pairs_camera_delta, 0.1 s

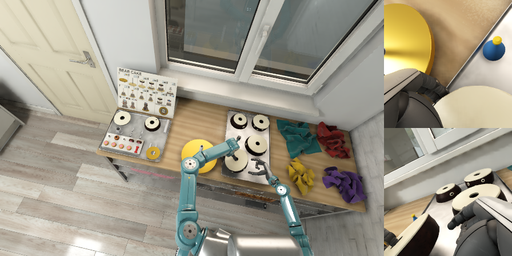R 382 243 1270, -89 -10 45, 34 -80 49, 51, tips 15 2 124, 15 92 125, 6 43 74. L 248 203 1303, 52 58 62, 78 -4 -62, 57, tips 16 -11 125, 23 -83 126, 6 -82 125. Base. Camera 1263, 7 -49 -87

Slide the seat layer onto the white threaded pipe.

R: position x=+0 y=+0 z=+1 grip=+1 thumb thumb_x=+0 thumb_y=+0 thumb_z=+0 index index_x=+0 index_y=+0 index_z=+0 middle middle_x=+0 middle_y=+0 middle_z=+0 | L: position x=-3 y=+0 z=+2 rotation rx=-2.5 ry=+6.0 rz=-3.0 grip=-16 thumb thumb_x=-1 thumb_y=-16 thumb_z=-2 index index_x=-1 index_y=+8 index_z=+0 middle middle_x=+0 middle_y=+5 middle_z=-1 | base forward=+0 left=+0 turn_left=+0.0
